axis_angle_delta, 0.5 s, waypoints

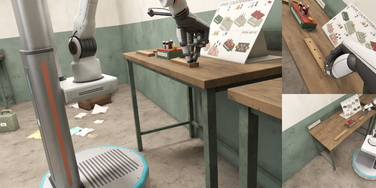R 355 -484 902, 5 1 -100, 97 24 5, 5, tips 22 52 177, 33 79 178, 9 76 178, -14 57 85, -30 57 77. Base. Camera -375 -1227 1058, 50 82 -28, 83 -55 -11

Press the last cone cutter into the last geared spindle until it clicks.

position: 2.4 4.2 5.0; gripper: 0.0; thumb: 0.0 0.9 -0.2; index: -0.1 -0.3 -0.1; middle: 0.0 -0.5 -0.2; ring: -0.1 0.1 -0.5; little: 0.0 0.2 -0.4
base: 0.0 0.0 0.0
